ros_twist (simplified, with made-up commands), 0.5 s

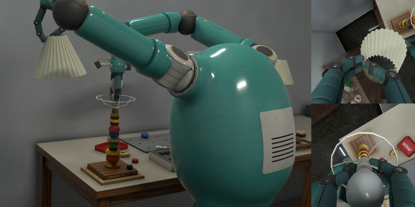R 367 150 292, 1 1 -100, 82 -58 0, 22, tips 0 -19 145, 12 21 146, -12 20 147. L 391 424 502, 13 17 -98, -61 -76 -21, 0, tips 0 9 145, 12 -6 147, -12 -6 147. Base. Camera -885 1181 601, 70 -69 -19, -69 -72 7

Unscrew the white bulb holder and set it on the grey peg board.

right_twist: {linear: {x: -0.001, y: -0.003, z: 0.000}, angular: {x: 0.00, y: 0.00, z: 1.53}}
right_gripper: {position: 0.005}
right_thumb: {thumb_x: 0.000, thumb_y: 0.021, thumb_z: -0.012}
right_index: {index_x: 0.000, index_y: -0.018, index_z: -0.007}
right_middle: {middle_x: 0.000, middle_y: -0.018, middle_z: -0.007}
left_twist: {linear: {x: 0.000, y: 0.000, z: 0.000}, angular: {x: 0.00, y: 0.00, z: 0.00}}
left_gripper: {position: 0.000}
left_thumb: {thumb_x: 0.000, thumb_y: 0.000, thumb_z: 0.000}
left_index: {index_x: 0.000, index_y: 0.000, index_z: 0.000}
left_middle: {middle_x: 0.000, middle_y: 0.000, middle_z: 0.000}
cmd_vel: {linear: {x: 0.000, y: 0.000}, angular: {z: 0.000}}
